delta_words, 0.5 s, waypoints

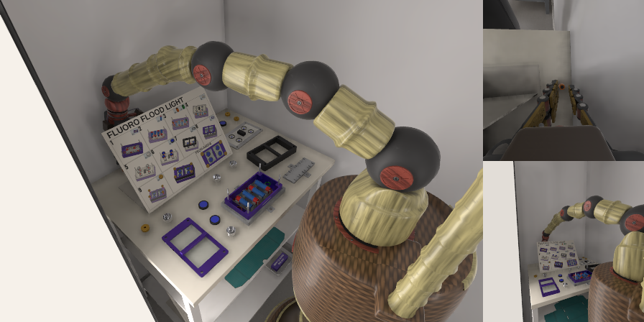R -456 695 828, -22 97 -3, -74 -15 66, 23. Base. Camera 775, 0 66 75, 100 0 0

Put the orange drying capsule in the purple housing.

R right 1 down 42 away 4 tipaway 0
